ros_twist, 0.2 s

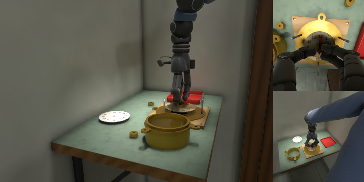R 681 -12 61, 0 0 -100, 72 -70 0, 12, tips 0 -18 159, 15 16 160, -15 16 160. Base. Camera 41 374 279, 92 -31 -23, -33 -94 -3

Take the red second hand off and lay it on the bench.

twist: {linear: {x: -0.001, y: 0.000, z: -0.006}, angular: {x: 0.00, y: 0.00, z: 0.00}}
gripper: {position: 0.012}
thumb: {thumb_x: 0.000, thumb_y: 0.000, thumb_z: 0.000}
index: {index_x: 0.000, index_y: 0.000, index_z: 0.000}
middle: {middle_x: 0.000, middle_y: 0.000, middle_z: 0.000}
cmd_vel: {linear: {x: 0.000, y: 0.000}, angular: {z: 0.00}}
